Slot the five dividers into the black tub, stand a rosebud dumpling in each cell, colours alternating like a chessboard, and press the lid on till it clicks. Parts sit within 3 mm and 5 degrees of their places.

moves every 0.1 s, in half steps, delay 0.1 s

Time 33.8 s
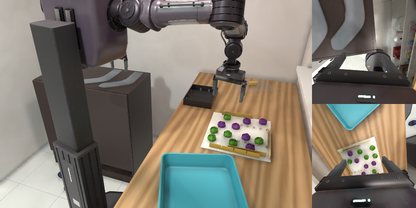C528 R576635509500600500418500558110e547534444 L436657658500600500581500442110e399610575

B548506509
B547506509
B545505509
B543505508
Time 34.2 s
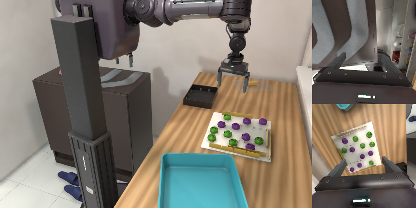C528 R585635529500600500417500556110e559534467 L441657674500600500583500444110e407610594

B540505507
B538505507
B536504507
B534504507
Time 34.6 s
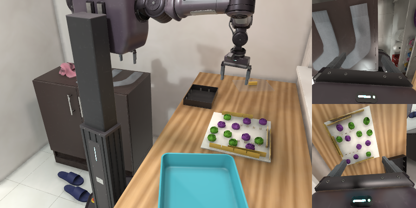C528 R594635552500600500416500554110e569534486 L446657693500600500584500446110e414610610

B531504506
B528503505
B525502504
B522502504
